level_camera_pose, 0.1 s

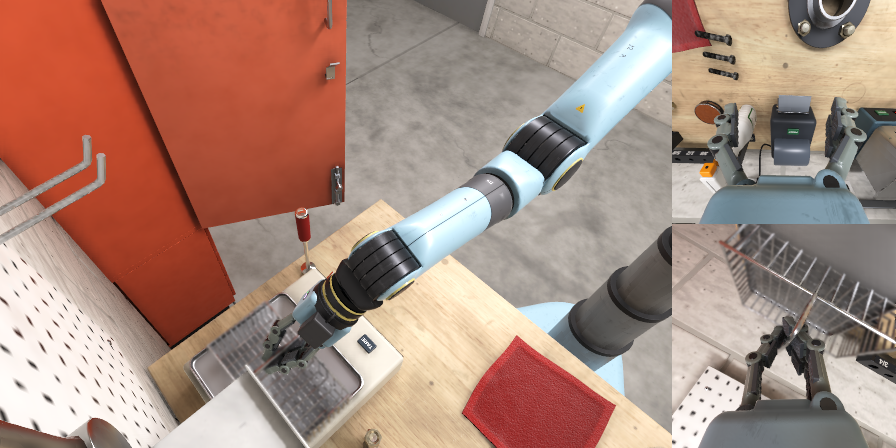R -98 608 211, -65 72 -23, 72 48 -50, 0. L 415 592 -115, 0 100 0, 66 0 -75, 104. Camera 1675, -1 80 59, 100 1 0
R476652303435572477572548450000 L604648221500600500566500425104

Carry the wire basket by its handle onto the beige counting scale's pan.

R476652303435572477572548450001
